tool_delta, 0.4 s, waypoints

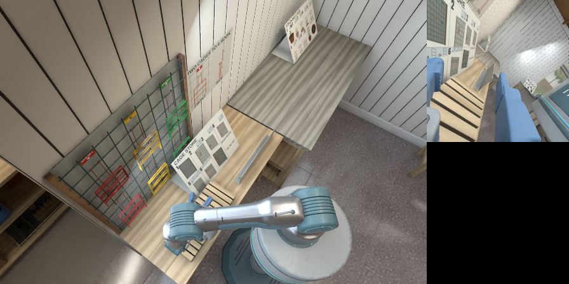R 7 1269 419, 58 -1 82, 71 -49 -51, 90. Base. Camera 1467, 2 87 50, 100 -2 0

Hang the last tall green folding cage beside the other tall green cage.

done
